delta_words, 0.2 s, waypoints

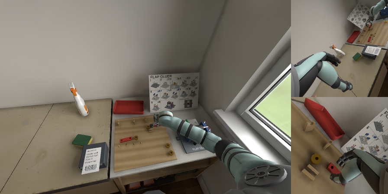R 102 654 461, 0 100 1, -15 0 99, 33, tips 13 16 104, 17 62 105, 4 63 105. L -468 278 60, 0 100 0, -14 0 -99, 64, tips 13 -1 104, 17 -78 106, 3 -77 105. Base. Head -22 36. Camera 1397, 3 66 75, 100 -4 0

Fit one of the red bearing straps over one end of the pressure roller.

R down 3 away 1 open 1t500500500i500500500m500500500 L right 0t500500500m500500500 E501500
